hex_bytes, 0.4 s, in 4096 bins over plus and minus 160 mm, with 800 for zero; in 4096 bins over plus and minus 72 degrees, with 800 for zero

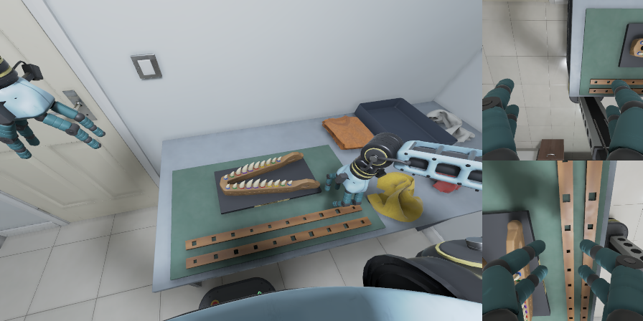R 317 543 279, -7 100 -1, 16 0 -99, 40, tips 18 -28 131, 19 28 131, -19 28 131, -19 -28 131. L -381 281 269, 0 100 0, 98 0 21, 112, tips 19 66 131, 19 -66 131, -19 -66 131, -19 66 131. Base. Head -12 52. Camera 711, 0 79 61, 100 0 0

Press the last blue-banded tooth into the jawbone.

done
